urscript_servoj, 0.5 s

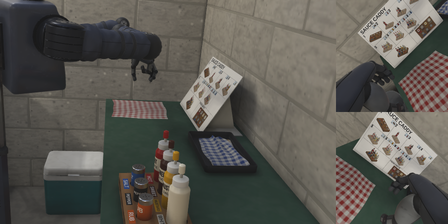R joints 84 -8 -89 75 46 -101 104, 559 112 198, 2 -2 -100, 90 -43 3, 54, tips 15 12 124, 24 81 126, 7 81 125, -10 40 66, -21 39 60. L joints 63 42 -43 64 77 -70 -28, 683 319 197, 1 -2 -100, -80 60 -2, 54, tips 15 -12 124, 21 -81 126, 4 -82 125, -13 -82 122, -28 -83 110. Torso joints 786. Base. Camera -327 -1224 605, 58 74 -33, 80 -59 9
servoj([1.4635, -0.1357, -1.5529, 1.3033, 0.8113, -1.7664, 1.8125]) # right
rq_move(113) # right
set_thumb([0.015, 0.012, 0.124]) # right
set_index([0.024, 0.081, 0.126]) # right
set_middle([0.007, 0.081, 0.125]) # right
set_ring([-0.010, 0.040, 0.066]) # right
set_little([-0.021, 0.039, 0.060]) # right
servoj([1.1014, 0.7252, -0.7578, 1.1191, 1.3361, -1.2267, -0.4818]) # left
rq_move(111) # left
set_thumb([0.015, -0.012, 0.124]) # left
set_index([0.021, -0.081, 0.126]) # left
set_middle([0.004, -0.082, 0.125]) # left
set_ring([-0.013, -0.082, 0.122]) # left
set_little([-0.028, -0.083, 0.110]) # left
set_torso([0.786])
set_base([0.000, 0.000, 0.0000])

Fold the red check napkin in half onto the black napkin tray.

servoj([1.4627, -0.1289, -1.5523, 1.3126, 0.8107, -1.7675, 1.8147]) # right
set_thumb([0.015, 0.013, 0.124]) # right
set_index([0.024, 0.080, 0.126]) # right
servoj([1.1028, 0.7209, -0.7600, 1.1179, 1.3323, -1.2259, -0.4791]) # left
set_index([0.021, -0.082, 0.126]) # left
set_ring([-0.013, -0.083, 0.122]) # left
set_base([0.000, 0.000, 0.0671])
